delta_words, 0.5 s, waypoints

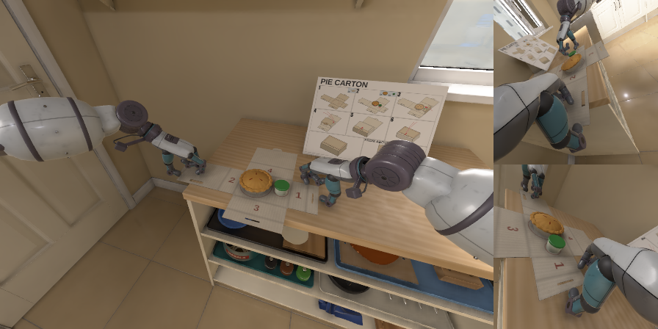R 218 446 423, -6 99 13, -48 -15 87, 31, tips 23 22 136, 24 94 137, 8 54 93. L -207 449 508, 11 99 2, -99 11 1, 31, tips 23 -23 135, 24 -94 137, 8 -55 93. Base. Head 25 38. Camera 452, 0 62 78, 100 0 0

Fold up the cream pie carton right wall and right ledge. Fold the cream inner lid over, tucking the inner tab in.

R left 6 away 2 tipaway 0 open 1t502499500i500501499m501500500 L tipaway 0t500500501i500500501m500500500 B500500500 E499500
